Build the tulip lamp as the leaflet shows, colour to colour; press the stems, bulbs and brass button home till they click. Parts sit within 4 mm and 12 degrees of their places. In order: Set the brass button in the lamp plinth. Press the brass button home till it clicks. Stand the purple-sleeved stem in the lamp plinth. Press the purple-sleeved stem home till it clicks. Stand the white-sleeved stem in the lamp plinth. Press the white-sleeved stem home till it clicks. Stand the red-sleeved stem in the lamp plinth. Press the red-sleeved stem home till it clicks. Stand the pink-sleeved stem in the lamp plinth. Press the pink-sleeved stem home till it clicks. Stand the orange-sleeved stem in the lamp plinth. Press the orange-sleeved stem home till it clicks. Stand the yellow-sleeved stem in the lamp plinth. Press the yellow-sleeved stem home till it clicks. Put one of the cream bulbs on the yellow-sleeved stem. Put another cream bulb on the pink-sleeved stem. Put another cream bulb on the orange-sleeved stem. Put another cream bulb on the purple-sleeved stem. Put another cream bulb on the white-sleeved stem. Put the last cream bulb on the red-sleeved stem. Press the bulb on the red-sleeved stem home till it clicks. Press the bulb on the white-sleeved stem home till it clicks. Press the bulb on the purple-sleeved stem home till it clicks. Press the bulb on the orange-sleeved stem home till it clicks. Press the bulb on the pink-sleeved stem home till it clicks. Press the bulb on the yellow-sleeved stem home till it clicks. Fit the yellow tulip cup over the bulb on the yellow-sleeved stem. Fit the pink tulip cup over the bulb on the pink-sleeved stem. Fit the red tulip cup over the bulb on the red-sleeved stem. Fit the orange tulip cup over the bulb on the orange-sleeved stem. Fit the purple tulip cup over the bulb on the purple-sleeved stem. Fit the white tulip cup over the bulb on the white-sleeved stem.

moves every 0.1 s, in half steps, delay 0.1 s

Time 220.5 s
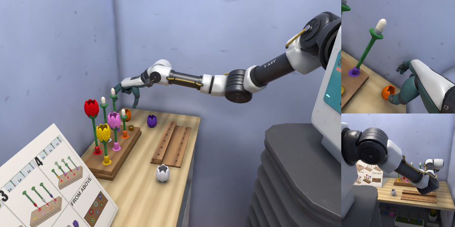C529 R455626499471595506406470517071t515504624i524589625m506589625r490540566l478539559e565586457

R497514500500502497500
R501502498
hold
R504496498500500500500
hold
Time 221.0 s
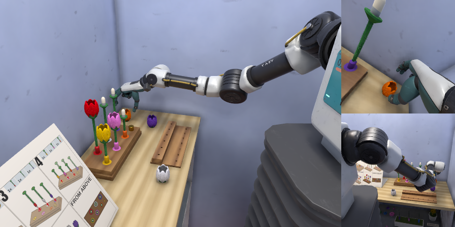C529 R455631501473596506406472519071t515504624i524589625m506589625r490540566l478539559e561586455

hold
R503508500t500506500i500495500m500495500
R504520501
R504530501t500502500i500499500m500499500
R503530500500500500500t500504500i500498500m500498500r500500499
R502528497t501500500i500499500m500499500r500501500
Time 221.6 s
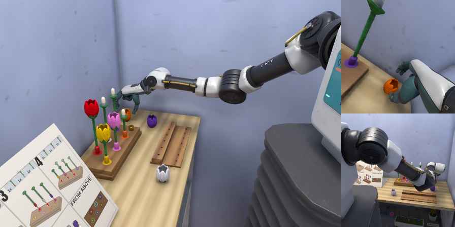C529 R455635502473596506406472519062t515508624i524585625m506585625r490540566l478539559e559586454

R502520497t500504500i500497500m500497500r500500499
R502512497t500501500i500499500m500499500r500500501
R502504497t499500500
Rt500499500
hold
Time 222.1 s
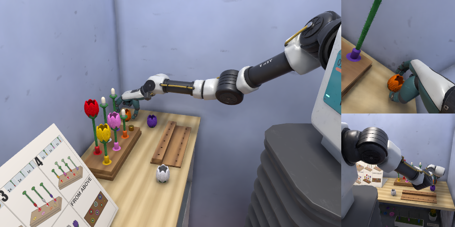C529 R455641502473596505406473519058t515511624i524583625m506584625r490540566l478539559e557585453

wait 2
Rt500506500i500494500m500494500
Rt500512500i500488500m500488500
Rt500512500i500488500m500488500
Rt500503500i500499500m500499500r500500499
Rt500502500i500501500m500501500r500500497l501500498
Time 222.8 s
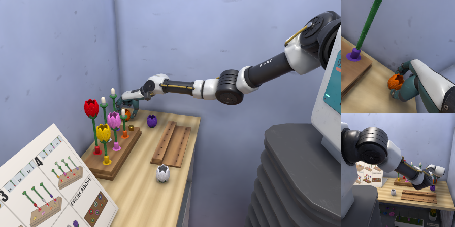C529 R455641502473596505406472519041t515518625i524574625m506574626r490540566l478539559e557586452

Rt500505499i500499500m500499499
Rt500504499r500500497l500500498
R502488497r500501498l500500498
R502480497
R504472498
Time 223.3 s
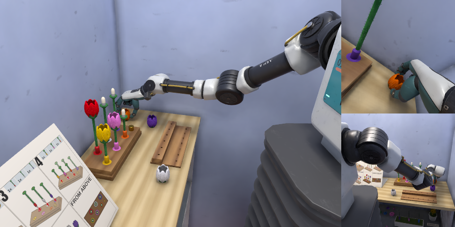C529 R455640502473596505406473519041t515519624i524574626m506575625r490540562l479539556e557586453

R504466495
R507458490
R511450481500502500500
R520438463
R527430443
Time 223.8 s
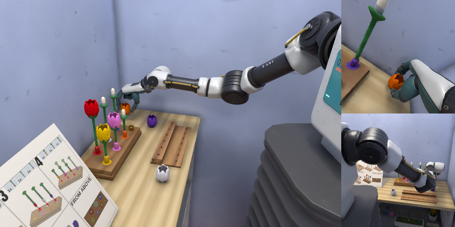C529 R456631500473596506406473520040t515519624i524574626m506575625r490541562l479539556e562587455

R533424432
R533426428
R533428425
R531430424500502500500
R526432420t501503500r500500499
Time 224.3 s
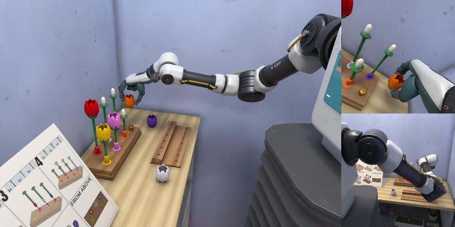C529 R464613483473596506406472520040t515520624i524574626m506575625r490541562l479539556e577588462

R519432417
R503440415i499498499m500498500
R488448412
R474464421t500503500
R470482436
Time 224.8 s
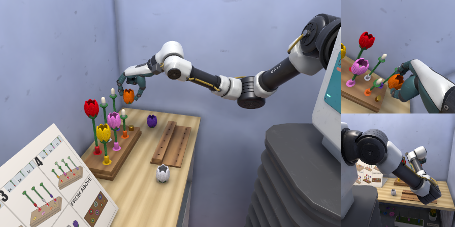C529 R466599462473596506406472521039t515520624i523573625m506574625r490541561l479539556e576592457

R478500462
R491510481
hold
R503502500
hold
